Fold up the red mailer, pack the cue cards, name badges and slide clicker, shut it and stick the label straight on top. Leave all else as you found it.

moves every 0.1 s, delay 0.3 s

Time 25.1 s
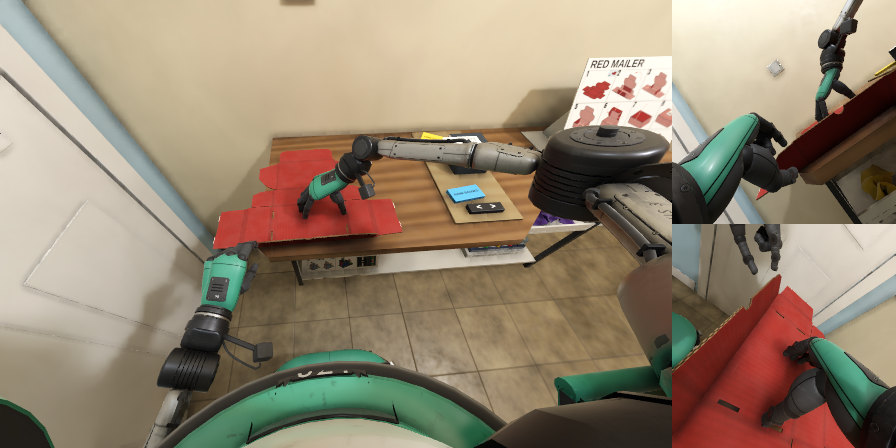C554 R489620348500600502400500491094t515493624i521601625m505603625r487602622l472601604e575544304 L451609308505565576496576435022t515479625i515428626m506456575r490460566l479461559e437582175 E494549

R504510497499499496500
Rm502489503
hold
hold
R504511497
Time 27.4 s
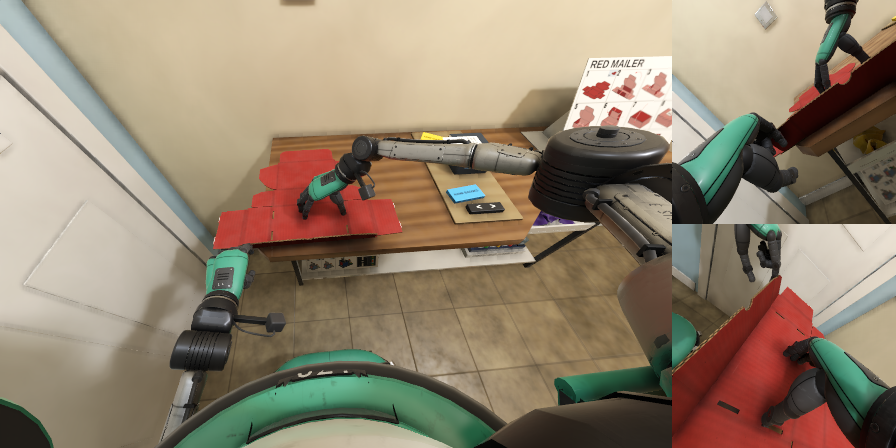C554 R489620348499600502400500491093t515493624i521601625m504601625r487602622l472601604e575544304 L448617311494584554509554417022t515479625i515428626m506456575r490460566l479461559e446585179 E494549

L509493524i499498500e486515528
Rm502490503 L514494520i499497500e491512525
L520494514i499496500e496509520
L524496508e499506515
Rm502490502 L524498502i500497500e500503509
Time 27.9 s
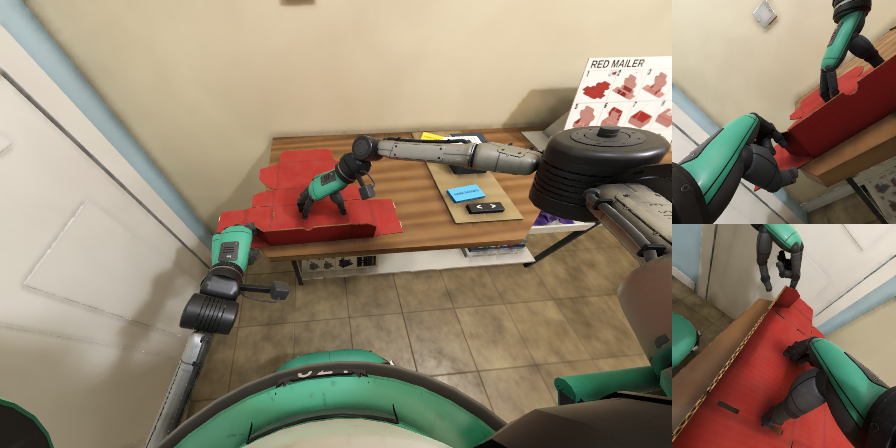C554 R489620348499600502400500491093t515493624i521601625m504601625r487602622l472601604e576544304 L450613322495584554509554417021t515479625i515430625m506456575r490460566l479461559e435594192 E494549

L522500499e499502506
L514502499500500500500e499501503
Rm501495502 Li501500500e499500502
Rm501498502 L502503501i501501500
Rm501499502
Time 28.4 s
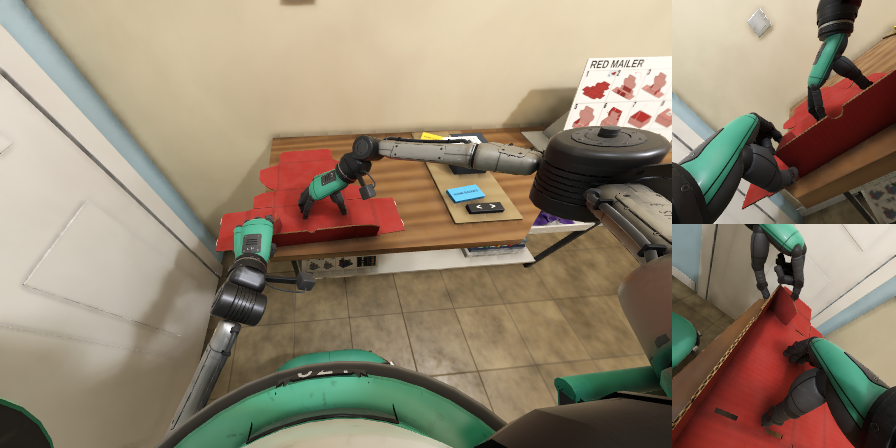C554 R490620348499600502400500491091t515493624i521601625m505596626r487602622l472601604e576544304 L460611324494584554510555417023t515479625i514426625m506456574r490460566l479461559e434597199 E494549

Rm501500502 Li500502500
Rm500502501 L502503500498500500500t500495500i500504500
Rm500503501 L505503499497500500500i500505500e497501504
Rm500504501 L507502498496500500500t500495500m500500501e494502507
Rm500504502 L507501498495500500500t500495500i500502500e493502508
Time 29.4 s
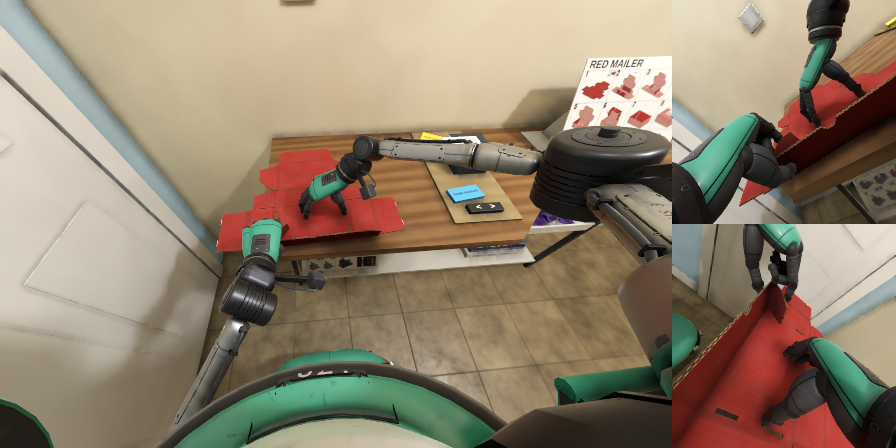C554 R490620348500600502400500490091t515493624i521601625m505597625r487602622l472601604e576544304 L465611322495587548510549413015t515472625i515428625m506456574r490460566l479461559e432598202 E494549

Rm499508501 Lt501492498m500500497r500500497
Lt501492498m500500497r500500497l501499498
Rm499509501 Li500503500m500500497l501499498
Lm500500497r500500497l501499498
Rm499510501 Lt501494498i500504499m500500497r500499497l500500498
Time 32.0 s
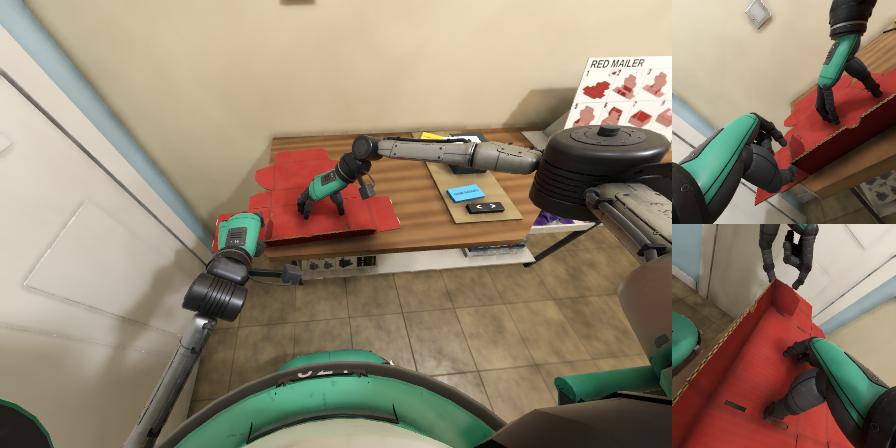C554 R490620348500600502400501491088t514500626i521599626m503607624r487602622l472601604e575544304 L455605322495588547510547412022t515478624i515426625m507457569r490460561l478461554e425596202 E494549

R502497497t501509501i500494501m502494501 L482499525507515497500t500499500i500501500r500500502
R502494496m502494501 L488499520508516496500r500500502l500500502
R499495492t500506500 L492499517508517496500r500500502
R496499487t500484497i500508498m500499500 L492499516508517497500r500500502
R497505490 L492501517508516497500
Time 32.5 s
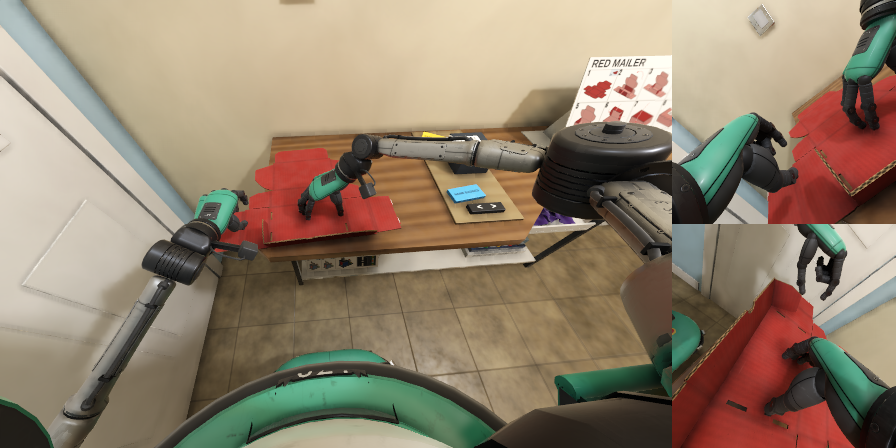C554 R491619346502600501401502490077t515507627i521594627m504603626r487602622l472601604e576543303 L443604337506584553497553416022t515479625i515428626m507457574r490460564l478461558e408593213 E494549

R498508495 L492501517508516496500
R499510498 L493501517507517496500
R500512498m500501500 L492501517507516497500
R501512499e496501501 L489501518507515497500
R502511499m500503501 L488502518507515496500
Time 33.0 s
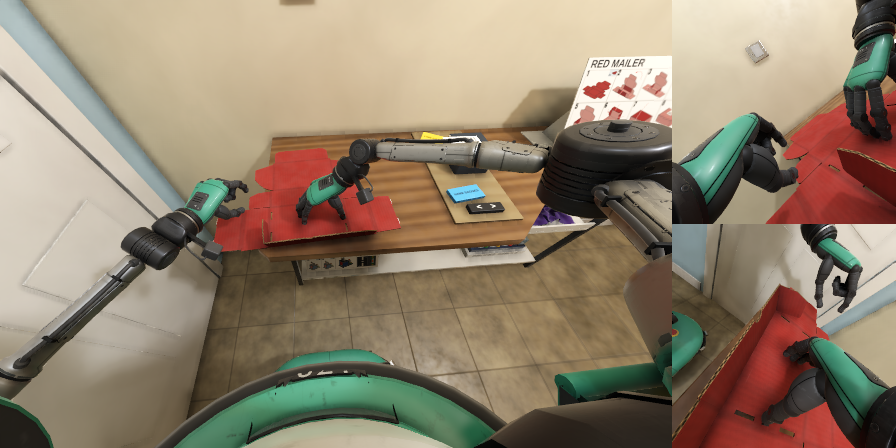C554 R489619343503600501401503490091t515494625i521600625m504600625r487602622l472601604e577543304 L440604346526576559478564427022t515479625i515428626m507457574r490460566l478461559e387578223 E494549

L487502519507516496500
L490502518507517497500
Rm500504502 L493503519507517497500
L495507520507516497500
Rm500505502 L499519523505513498500
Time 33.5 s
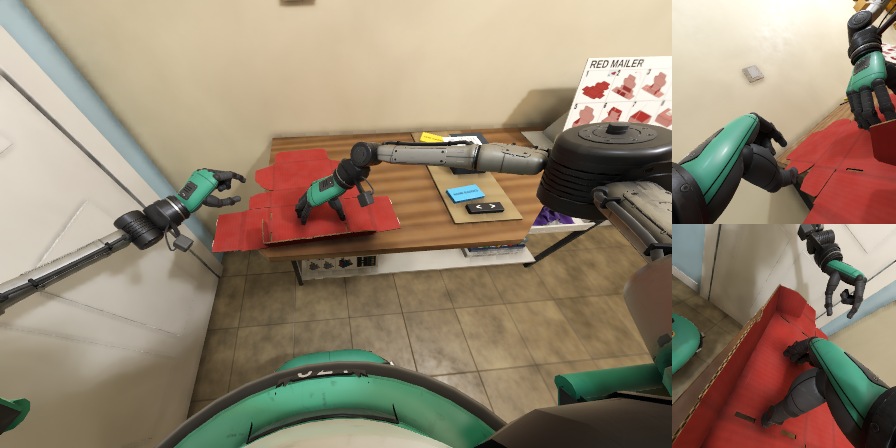C554 R489620343500600502400500490093t515492624i521601625m504599624r487602622l472601604e577543304 L436604356549565558463576447022t515479625i515428626m507457574r490460566l478461559e377559242 E494549

Rm500505502 L503528523504509499500
Rm500506502 L503522515502504499500
L500510506
Rm500507502
Rm499507502
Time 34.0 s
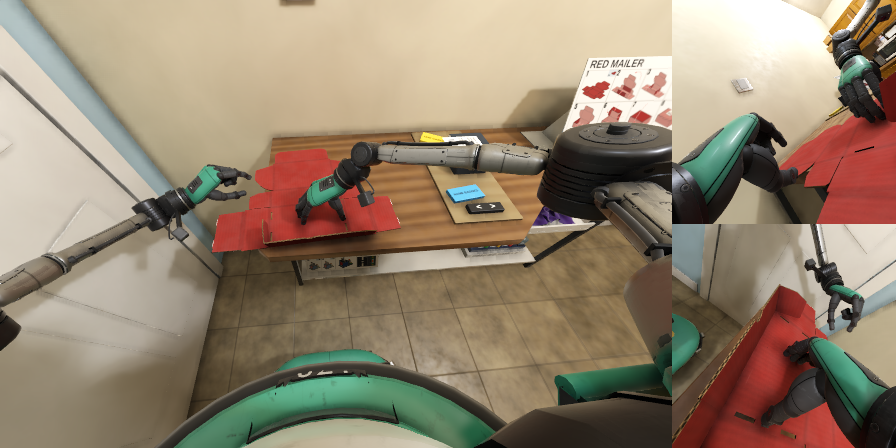C554 R489620343500600502400500490093t515492624i521601625m504599624r487602622l472601604e577543304 L436612366565557551455582465022t515479625i515428626m507457574r490460566l478461559e388564261 E494549

hold
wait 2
Rm500508501
L499502501
hold
Rm499509501
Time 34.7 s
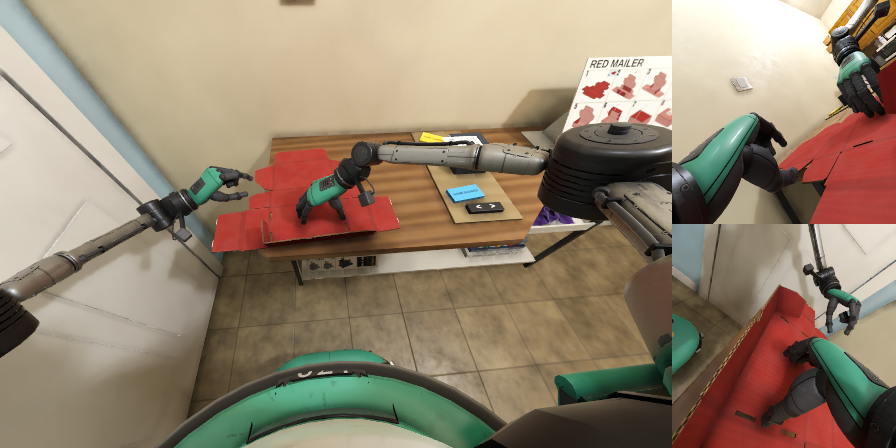C554 R489620343499600502400500490093t515492624i521601625m504600626r487602622l472601604e577543304 L436613367564557551455582464022t515479625i515428626m507457574r490460566l478461559e390566264 E494549

hold
L499506499
L497516496500498500500
Rm499509500 L496524493500497500500
L496526492499497500500
L500520495499498500500
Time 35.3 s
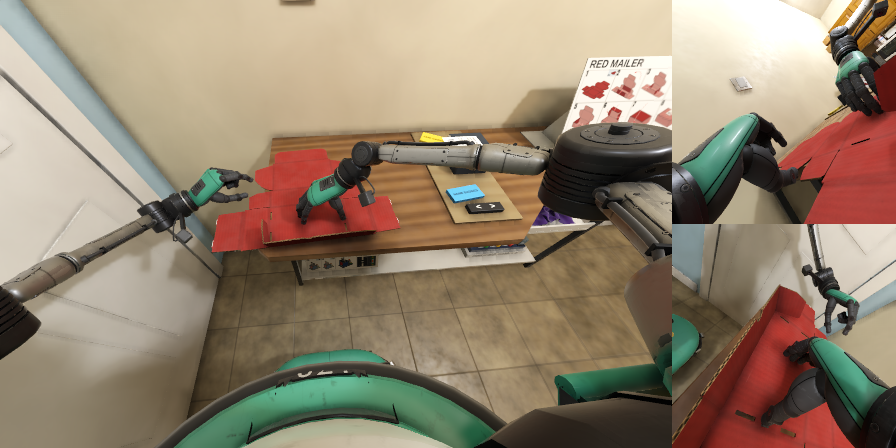C554 R489620343499600502400500490093t515492624i521601625m504600626r487602622l472601604e577543304 L436614366564557551455582464022t515479625i515428626m507457574r490460566l478461559e391566264 E494549

Rm499510500 L508509500
L515501503t501500500
L517498504
L514495503499500501500
Rm499510499 L508488503496502504500
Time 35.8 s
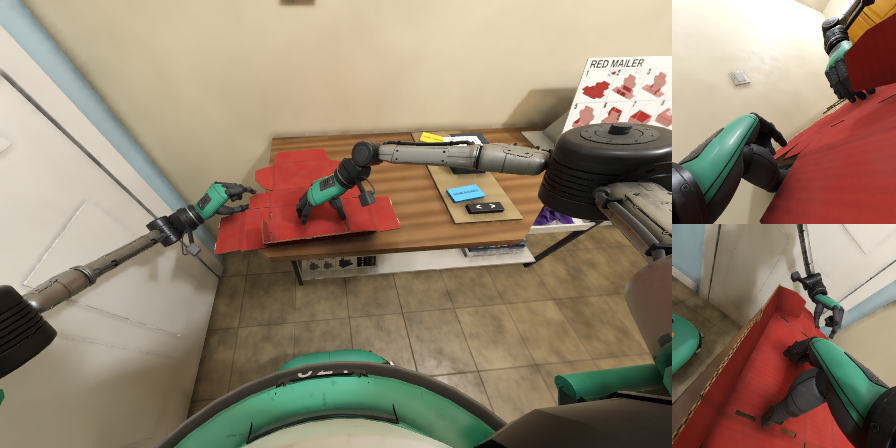C554 R489620343499600502400500490093t515492624i521601625m504600626r487602622l472601604e577543304 L437623364562557553457582462022t514479624i515428626m507457574r490460566l478461559e393570262 E494549

L504482503494504507500t502501500
L503479504493506508500t501500500
L507480504493508509500
Rm499510500 L510481505493509509500
L514483505493509510500
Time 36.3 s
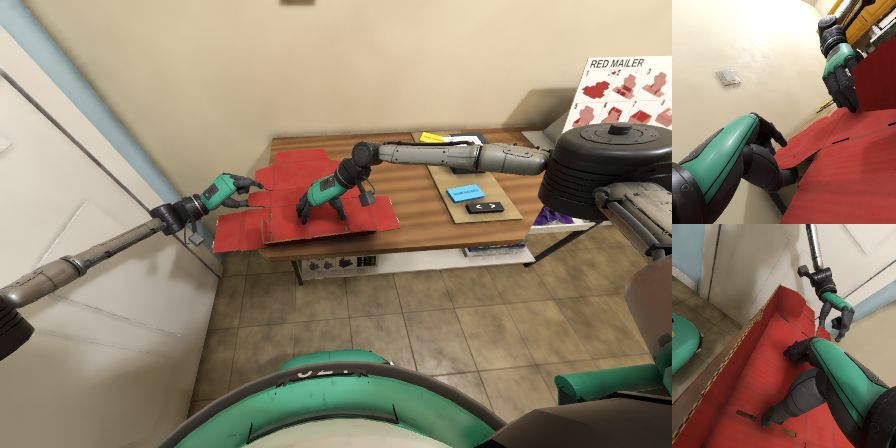C554 R489620343500600502400500490093t515492624i521601625m504601625r487602622l472601604e577543304 L442617364560565547449576460023t515480625i515428626m507457574r490460566l478461559e390566262 E494549

L518486505493510510500t500498500
Rm499510501 L521490506493510510500t500497500
L523494506494509510500
L521497505495508509500t500496499
L516501504496506507500
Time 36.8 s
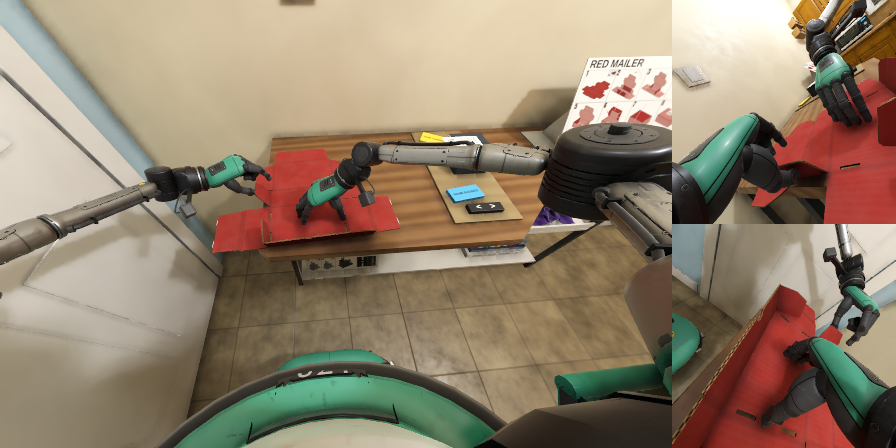C554 R489620343500600502400500490094t515492624i521601625m504601625r487602622l472601604e577543304 L449609365553580529430561462024t515481625i515428626m507457574r490460566l478461559e388554269 E494549

L513503504497504506500
L512504504498503506500
L511504504498503506500
L510506503497502505500
L510507503497500505500
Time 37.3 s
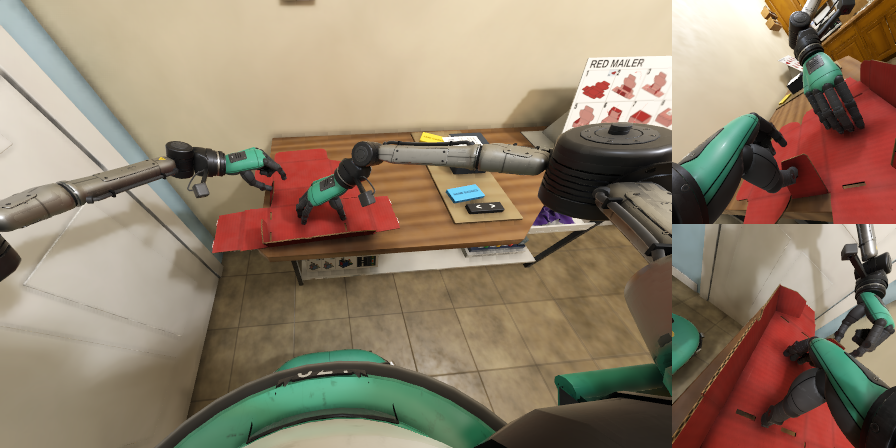C554 R489620343500600502400500490094t515492624i521601625m504601625r487602622l472601604e577543304 L458609366543588518418547467022t515479624i515428626m507457574r490460566l478461559e394548278 E494549

L510509503498500505500
L510510503498500506500
L510513504497500508500
L509514504497500507500
L507512503497500506500t501500501
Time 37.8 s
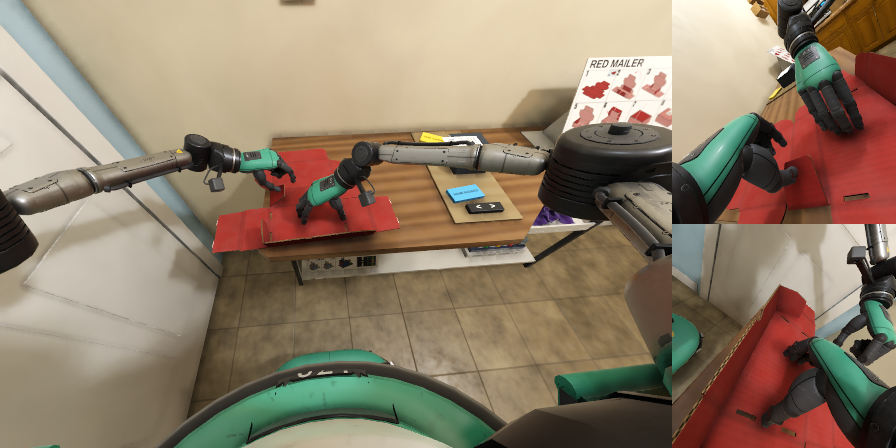C554 R489620343500600502400500490094t515492624i521601625m504601625r487602622l472601604e577543304 L463612367535593513413537467021t515478624i515428626m507457574r490460566l478461559e398545283 E494549

L500504501499499501500
Rm498510500 L491490499502500494500
L484484498504500490500t500501500
L483487498504500490500
Rm499509500 L485491498503500492500
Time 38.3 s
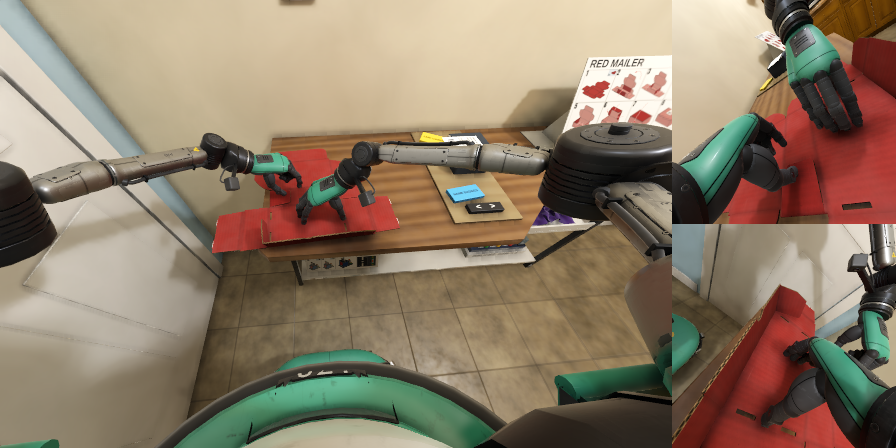C554 R489620343499600502400500490094t515492624i521601625m504602625r487602622l472601604e577543303 L466616368527596510411529465020t515477625i515428626m507457574r490460566l478461559e403544287 E494549

L486493499503499492500t500501500
L483494499504497491500
Rm499506500 L477497497504494490500
L478498497504493491500
Rm499505501 L487499499
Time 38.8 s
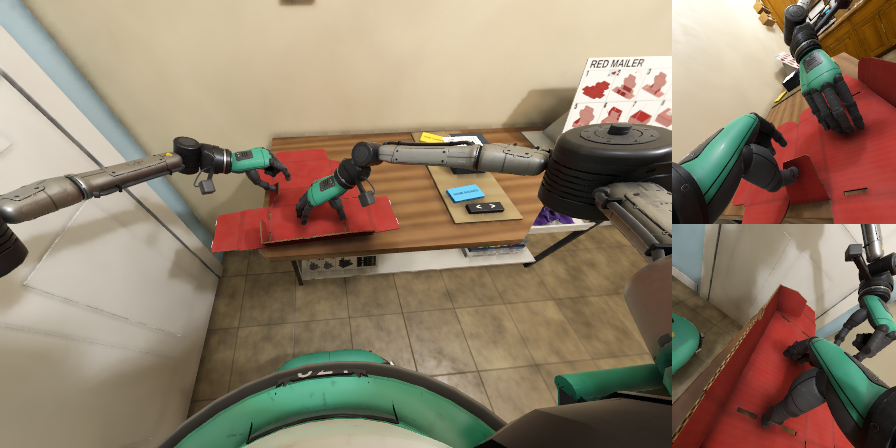C554 R489620343500600502400500490095t515492624i521601625m504604625r487602622l472601604e577543304 L460609367540590516416543467022t515479625i515428626m507457574r490460566l478461559e396546280 E494549

Rm500505501
Rm500505501 L500501502
Rm500504501
hold
Rm500503501 Lt500496500i500504500
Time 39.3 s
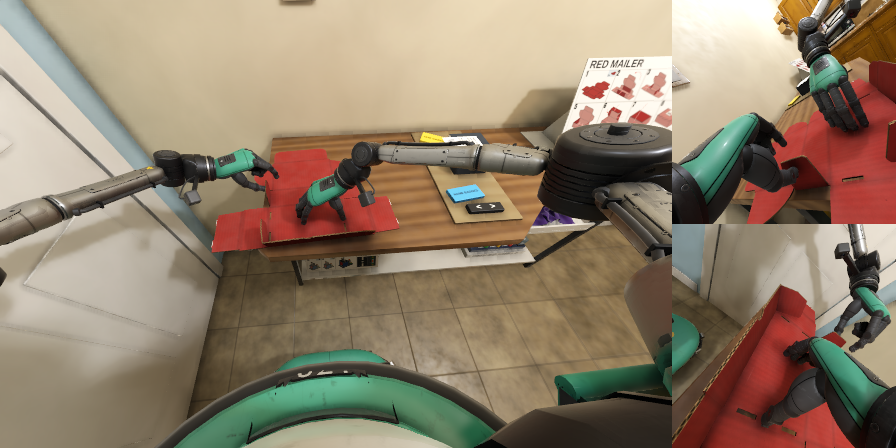C554 R489620343500600502400500490095t515492624i521601625m504603625r487602622l472601604e577543304 L453608366549584524424554464022t515479625i515428626m507457574r490460566l478461559e390550274 E494549

Rm500503501 L499503502498503505500t500494500i500506500
Rm500502501 L499504503496506510500i500507500
L498504503495507512500t499495500i500507500
L498505503495507513500t500495500i501507500
Rm500502502 L498506502495508513500t500495500i501507500
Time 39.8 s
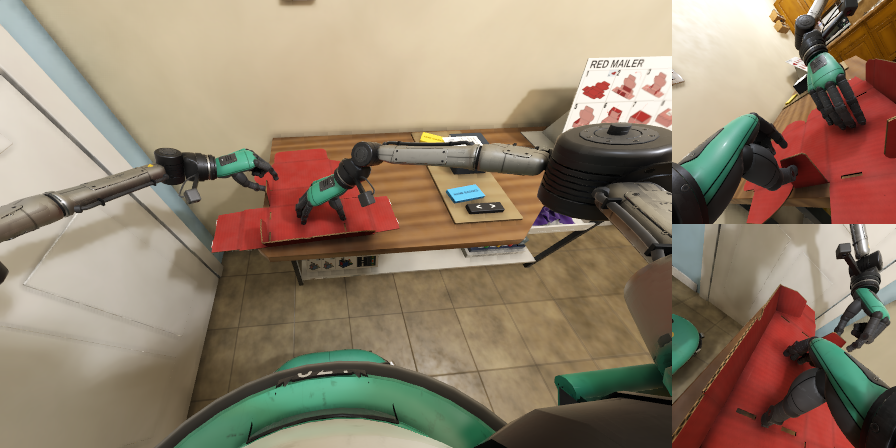C554 R489620343500600502400500490094t515492624i521601625m504603625r487602622l472601604e577543304 L453608366547585522422552464018t515476625i515431626m507457574r490460566l478461559e391549275 E494549

Rm500501502 L498505502495508513500t500495500i501507500
L497506503495507513500t500495500i501507500
Rm500501502 L498505503495507512500t500495500i501507500
L499503502497505508500t500495500i501506499
Rm500501502 Lt500494500
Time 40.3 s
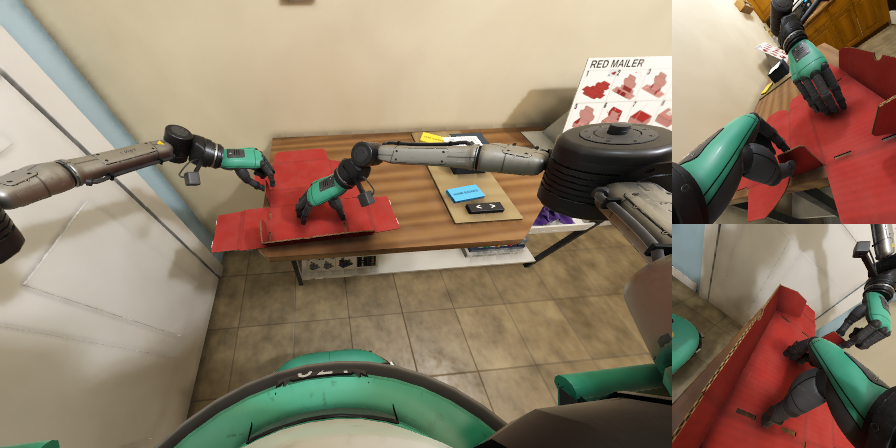C554 R489620343500600502400500490094t515492624i521601625m504603625r487602622l472601604e577543304 L451611366526596509408527474004t515468625i516442626m507456574r490460566l478461559e397543282 E494549

Rm500500502 Lt500494500
L499501501t500493497i501507497
Lt502482492i504521491m500500498r500500497l501500498
Rm500500501 Lt504471485i506531483m500500497
Lt504468484i507532482m500500497r500500497l501499497
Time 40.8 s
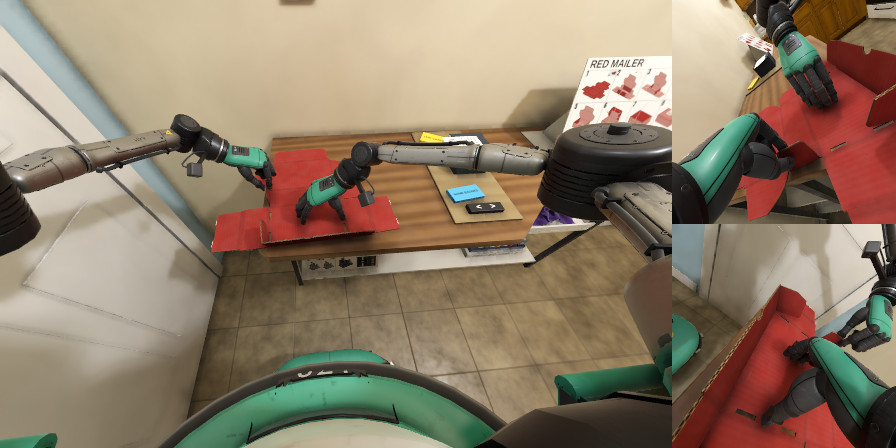C554 R489620343499600502400500490094t515492624i521601625m504602625r487602622l472601604e577543304 L450612366517598504404518478000t515462625i517447626m507456574r490460566l478461559e402540286 E494549

Lt504468484m500500497r500500497
Lm500500497r500500497l500500498
Lm500500497r500500497l500500498
Rm500499502 Lm500500497r500500497l500500498
L500500501e501495501
Lm500500497r500499497l500499498e501495501
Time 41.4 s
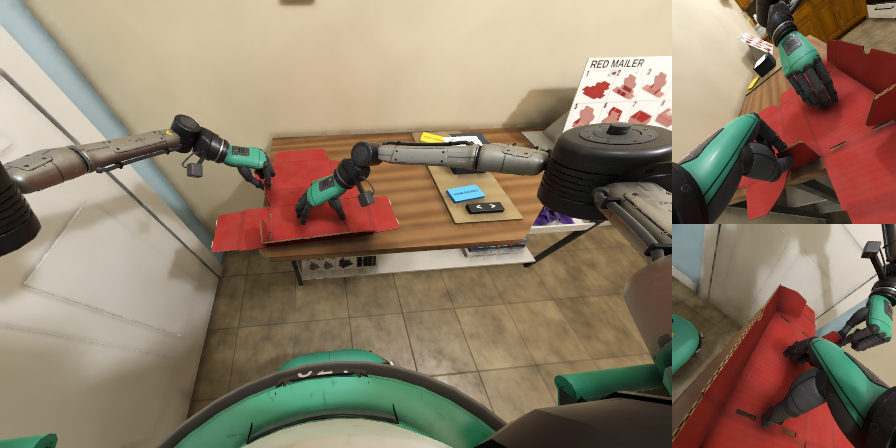C554 R489620343499600502400500490094t515492624i521601625m504602625r487602622l472601604e577543304 L450612366517598504404518478000t515462624i517450625m507456569r490460562l479460556e402540286 E494549

hold
hold
L501495494506500501500m500499498r499499499l500499498
L502490487512500502500
Rm500498502 L502490485512500502500
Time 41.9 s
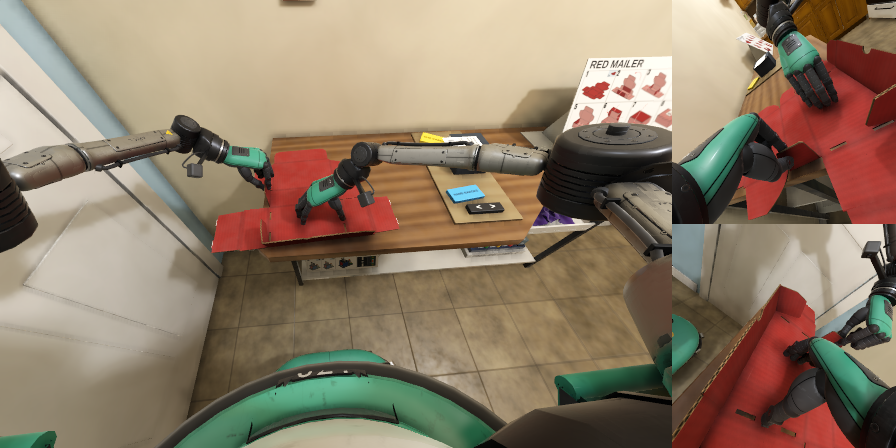C554 R488620343499600502400500490094t515492624i521601625m504602625r487602622l472601604e577543304 L450613366517598504404518478000t515462624i517450625m507456565r490459558l478459553e402539287 E494549

L502492487510500502500r500499499
L503493489508500501500
L504493489508500501500
Rm498498502 L503494489508500501500
L503495488508501501500
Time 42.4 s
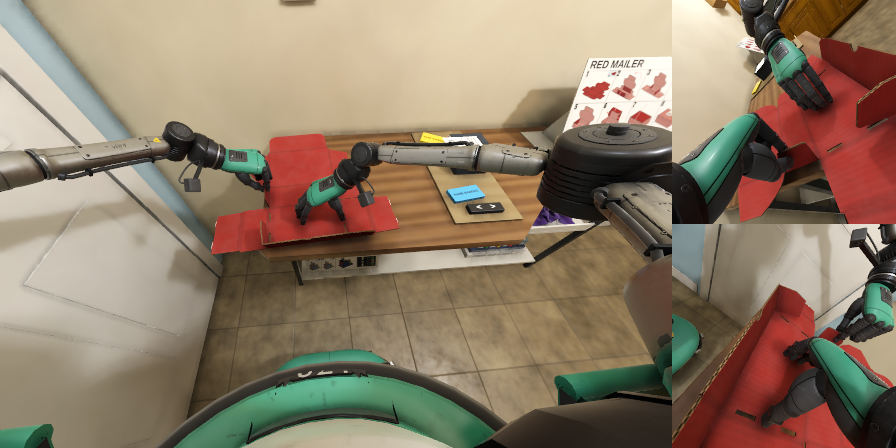C554 R488620343499600502400500490094t515492624i521601625m505602625r487602622l472601604e577543303 L451610362514597520404518480000t515462624i517450625m507455563r490458556l478458551e392535279 E494549

Rm497497502 L503496488508501501500
L504496488508501501500
Rm496497502 L505498487508500501500
L505499487508500501500
Rm496496502 L504500487507501501500
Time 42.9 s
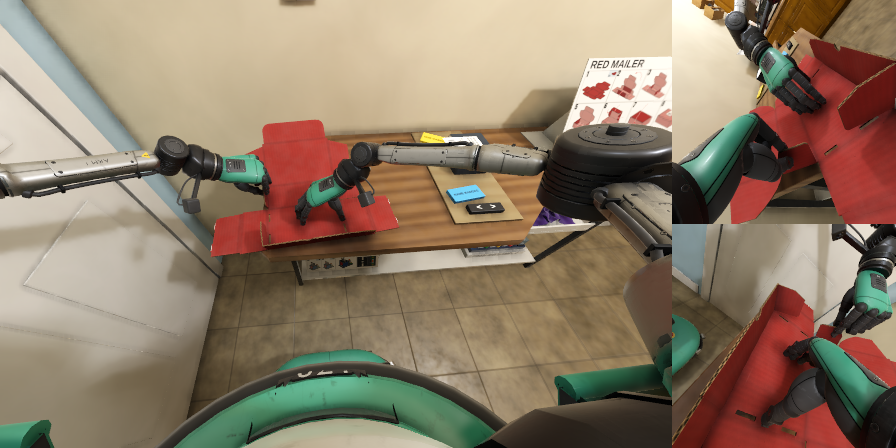C554 R488620343499600501401499489094t515492624i521601625m506602625r487602622l472601604e577543303 L451609356511593535403518483000t514462624i517450625m507455563r490457556l478458551e385533271 E494549

Rm496496502 L504502487507501501500t507468483r500499500
Rm495496502 L504504487507501501500
L504505486507501501500
L504507486507501501500
Rm495495502 L504508487507501502500
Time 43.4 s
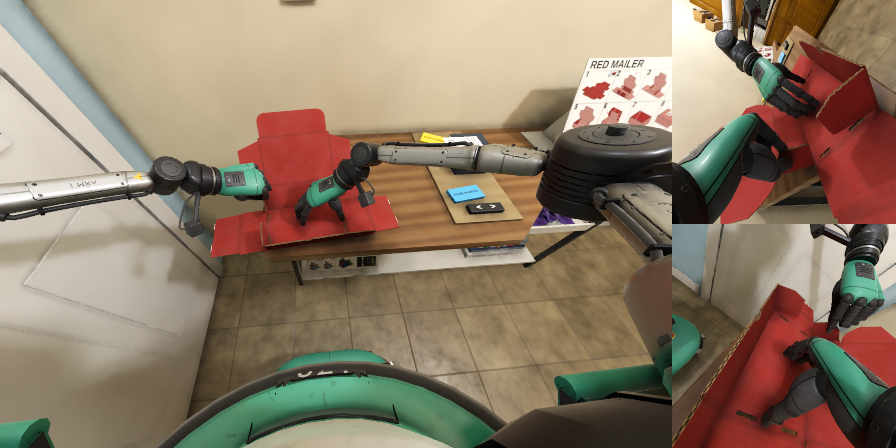C554 R488620343499600501401499489094t515492624i521601625m505602625r487602622l472601604e577543303 L452608351509587549403518486000t513462624i517450625m507455563r490457556l478458551e380533265 E494549

L504509488507501502500
L503511489507501501500
L503513489507501501500
L502513489506501502500
Rm496494502 L502510493503501501500t509469485
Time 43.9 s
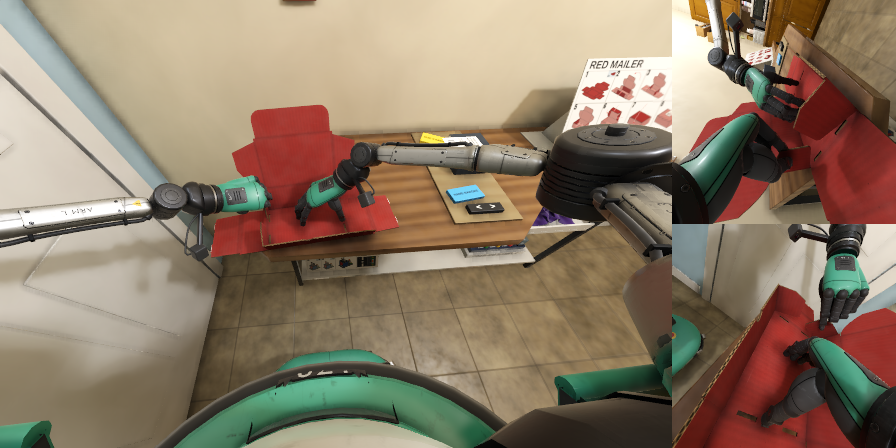C554 R488620343499600501401500489094t515492624i521601625m504602625r487602622l472601604e577544304 L453610346507578562402518488000t513461623i517450625m507455563r490457556l478458551e377534261 E494549

Rm497494502 L502507498
L501501504495501499500
L500497508490501499500
L500494511488501498500
L500494512488501498500
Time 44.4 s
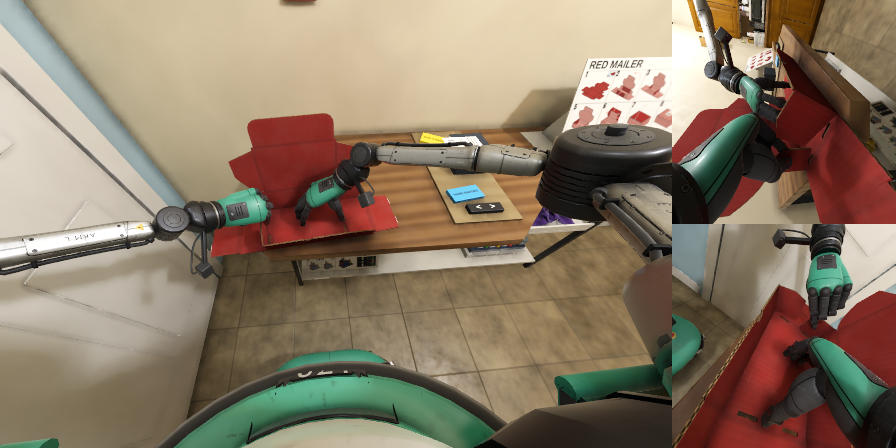C554 R488620343499600501401500489094t515492624i521601625m503602625r487602622l472601604e577544304 L454612343506571570402518490000t513461623i517450625m507455563r490457556l478458551e376539257 E494549

Rm497494502 L500494512488501498500
L499495513488501498500
L499495514489500498500
Rm497494502 L499495515489500498500
L499496519486501498500
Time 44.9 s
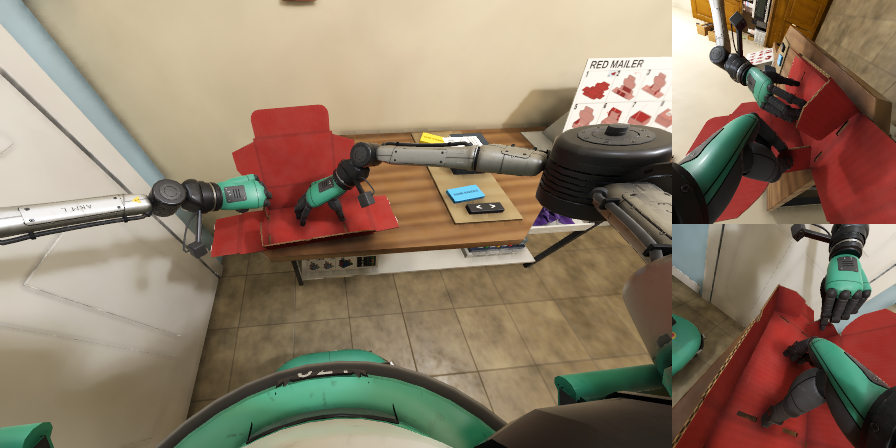C554 R488620343499600501401500489094t515492624i521601625m504602625r487602622l472601604e577543304 L453610347508581559403519488000t514461624i517450625m507455563r490457556l478458551e378534262 E494549

L498496521485501498500
L499497516490500498500
L499497507496500499500
Rm499495502
Rm500496502
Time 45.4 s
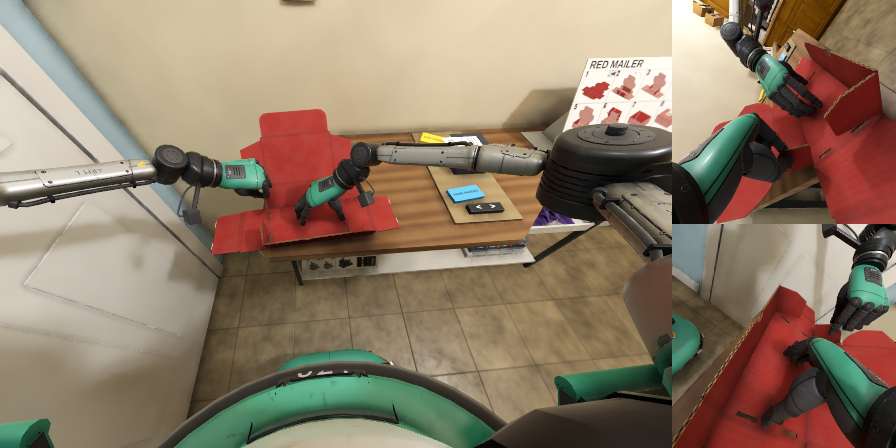C554 R488620343499600501401500489093t515492624i521601625m503601625r487602622l472601604e577543304 L452608355512592537403519484000t515462624i517450625m507455563r490457556l478458551e384533270 E494549

hold
Lt508469485i506528484
Rt500495499i500505499m501502503r500505500l500503498 L499498502t504485495i503514494
Rm501504503 L498499503498500500500t499500500i500499500
Rm501505503 L498499503t500501500
Rm500505502 Lt500501500i500498500
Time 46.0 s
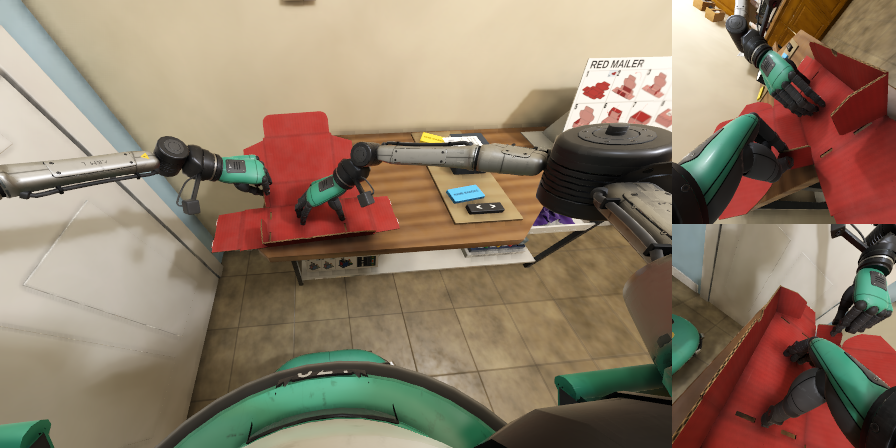C554 R488620343499600502401500490093t515492624i521601625m503600625r487602622l472601604e577543303 L452608356512593534403519483000t515462624i517450625m507455563r490457556l478458551e385533272 E494549

Rm500505501 L498498499t500501499
Rm500506500 L498493497t500502499i499497499
R502507498m500507500 L498488497t501509500i499488500m500501505r500500503l500501501
R503500498 L498486497t501513500i499483500m500501504r500502506l501502505
R509496499499501498500m501507499 L501481490497501500500t501510501i499485501m500502505r500501504l500502504
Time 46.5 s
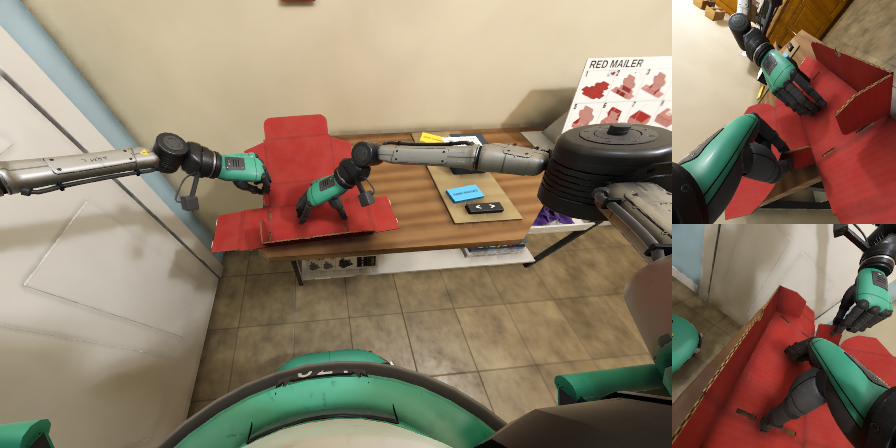C554 R489620344499600502400499490096t515488623i521606624m504602627r487607622l472601604e577543304 L451607357512594532403518483000t514465624i517448625m507455563r490457556l478458551e385532272 E494549

R517493500499503505500 L508473480494501502500t500504500m499500505r500502505l501501506
R523492500500505510500m501499499 L517475475490502504500m499500506r500501504
R526493498500505512500m500497499 L523487476485502506500m500499505r500502503l501500504
R526494499499505512500 L525498480482502507500m500500502r500500502l500500502
R526494500499506513500m500498500 L524501483482502507500m500500502r500500502
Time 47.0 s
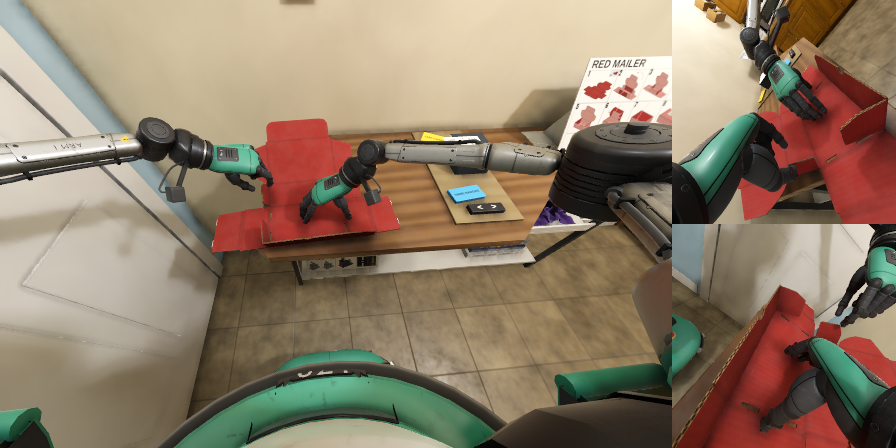C554 R493618342498600501400498492096t515488623i521606624m504610626r487607622l472601604e583543301 L452598351512595528403517483018t515477624i515431625m507457569r490458561l478460555e383525268 E494549

R519497501499505510500 L518501488486502505500m500500501
R509500500
R501501499
L499500499500500500500
R499501500
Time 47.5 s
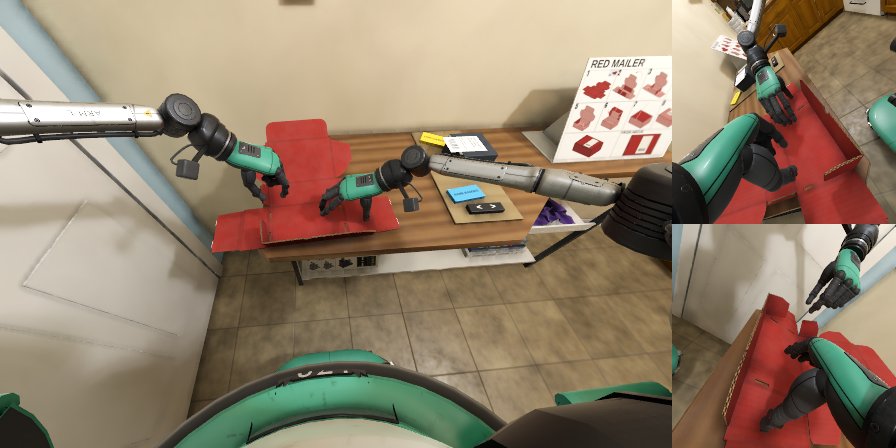C554 R504615342478597501403478502096t515488623i521606624m504607625r487607622l472602604e597548290 L462595341501600503401502484018t515476624i515430626m506457574r490460566l479461559e390516276 E494549

hold
hold
hold
hold
L500500499
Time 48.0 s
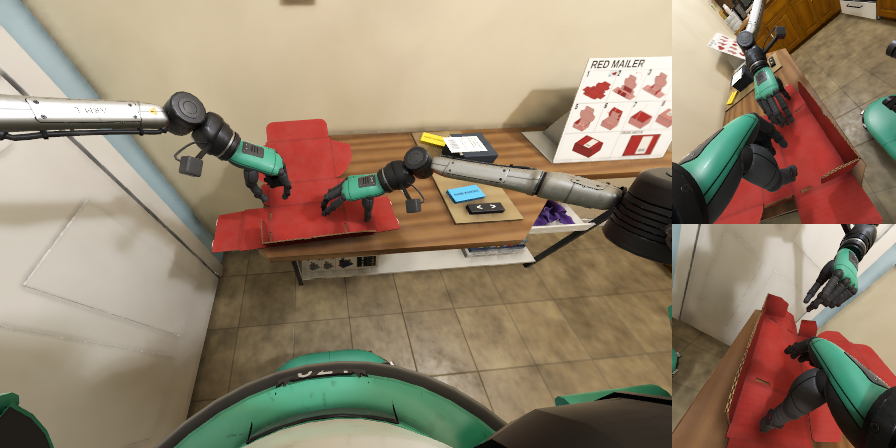C554 R505616343476597501403476503096t515488623i521606624m504606625r487607622l472602604e597548290 L463595340500600500401500484018t515476624i515430626m506457574r490460566l479461559e391516277 E494549

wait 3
Lt500502500i500498500m500500501
Lt500510502i500489502m499499512r500501505l500501501
Lt500522502i502478502m498484536r499497529l502503516
Lt500530499i503474499m497453547r496470552l499489540
Lt500526497i504479497m498441536r496441548l493455546
